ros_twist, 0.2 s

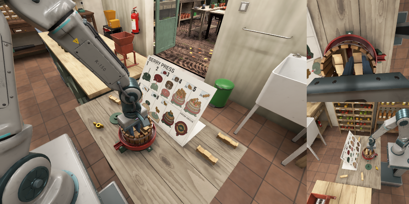R 394 38 90, -1 0 -100, -100 -2 1, 21. Base. Camera 222 -280 582, 49 56 -67, 76 -65 0

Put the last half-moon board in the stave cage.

twist: {linear: {x: 0.000, y: -0.001, z: -0.002}, angular: {x: 0.00, y: 0.00, z: 0.00}}
gripper: {position: 0.036}
cmd_vel: {linear: {x: 0.000, y: 0.000}, angular: {z: 0.00}}
